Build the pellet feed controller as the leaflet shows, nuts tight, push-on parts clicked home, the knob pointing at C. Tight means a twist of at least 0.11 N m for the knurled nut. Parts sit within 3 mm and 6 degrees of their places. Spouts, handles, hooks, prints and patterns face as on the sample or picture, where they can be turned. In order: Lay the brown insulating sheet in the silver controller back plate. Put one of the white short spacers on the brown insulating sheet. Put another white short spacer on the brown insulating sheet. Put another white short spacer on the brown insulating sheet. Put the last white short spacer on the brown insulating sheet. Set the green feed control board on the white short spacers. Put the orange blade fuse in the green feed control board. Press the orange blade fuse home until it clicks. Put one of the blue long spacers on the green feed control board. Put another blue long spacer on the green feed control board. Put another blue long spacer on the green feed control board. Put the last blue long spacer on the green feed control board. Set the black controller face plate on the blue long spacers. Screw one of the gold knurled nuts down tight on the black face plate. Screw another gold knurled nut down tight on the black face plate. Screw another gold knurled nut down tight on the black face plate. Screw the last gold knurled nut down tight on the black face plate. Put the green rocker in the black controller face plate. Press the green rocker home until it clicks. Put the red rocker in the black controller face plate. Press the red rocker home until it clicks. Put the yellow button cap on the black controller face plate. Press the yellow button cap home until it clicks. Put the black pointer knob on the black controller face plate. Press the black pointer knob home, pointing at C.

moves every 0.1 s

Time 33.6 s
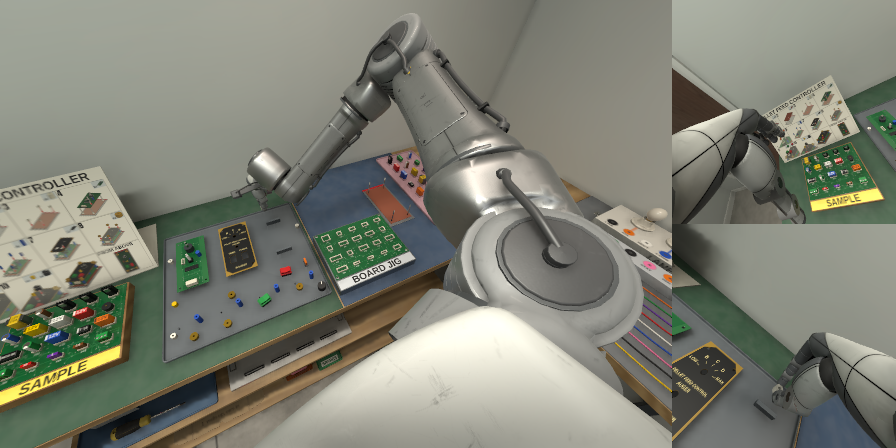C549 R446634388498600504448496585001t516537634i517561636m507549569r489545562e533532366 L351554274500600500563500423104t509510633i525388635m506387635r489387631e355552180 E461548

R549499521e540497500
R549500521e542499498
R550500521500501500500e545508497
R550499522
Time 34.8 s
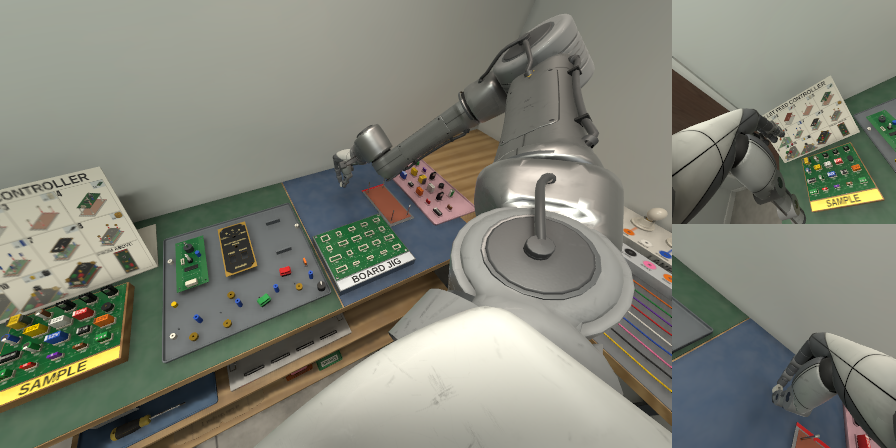C549 R509634416498600504450496587001t516537634i517561636m507549569r489545562e583531355 L351554274500600500563500423104t509510633i525388635m506387635r489387631e355552181 E461548

R548499521
R544499519
R540500517
R530504513500501499500
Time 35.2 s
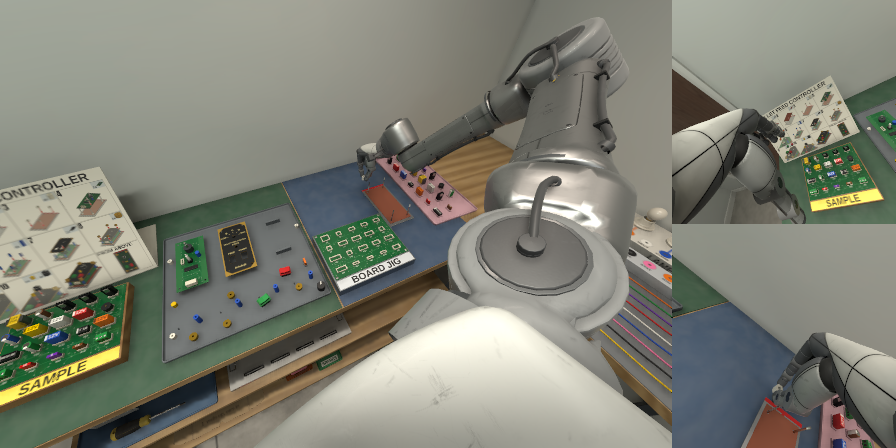C549 R528634425498600503451496587001t516537634i517561636m507549569r489545562e591531351 L351554274500600500563500423104t509510633i525388635m506387635r489387631e354552181 E461548

R520509508
R510507503
R503502500
hold
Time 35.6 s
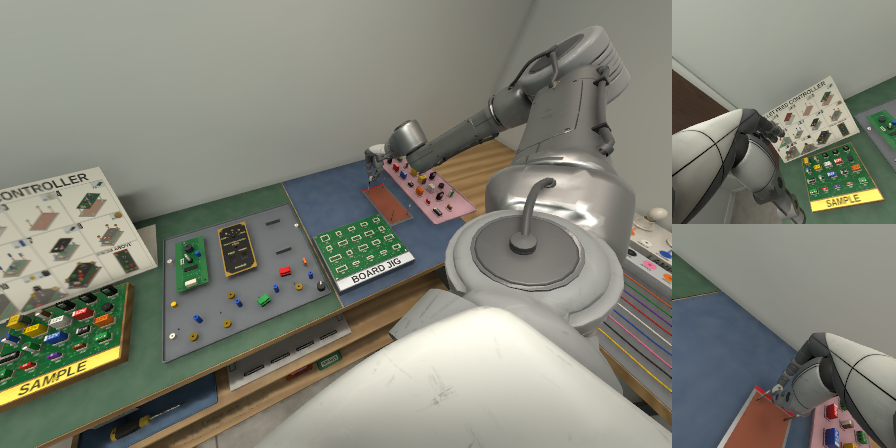C549 R533637427498600503452497587001t516537634i517561636m507549569r489545562e592533351 L351554274500600500563500423104t509510633i525388635m506387635r489387631e354552181 E461548

hold
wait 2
R499499498
R498499498
hold
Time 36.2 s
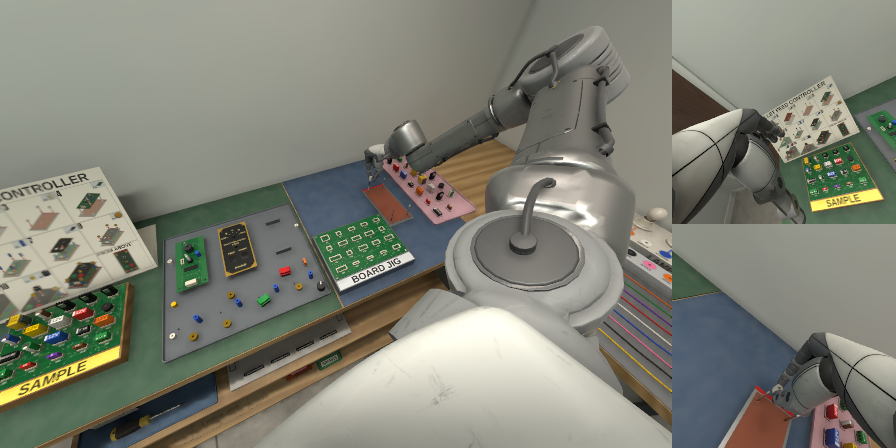C549 R533637427499600503452496587001t516537634i517561636m507549569r489545562e592533351 L351554274500600500563500423104t509510633i525388635m506387635r489387631e354552181 E461548

hold
hold
R499502498501500501500
R497505498
